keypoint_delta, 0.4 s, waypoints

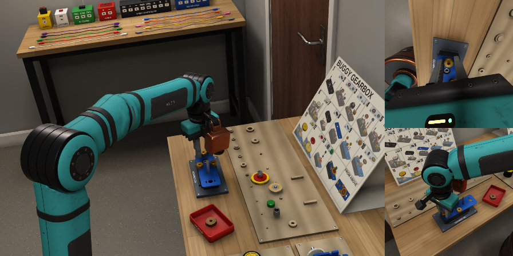R -53 865 1249, 0 100 0, 86 0 51, 26. Camera 928, -5 53 85, 99 10 0

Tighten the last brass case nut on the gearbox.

R500500500537501478462500523
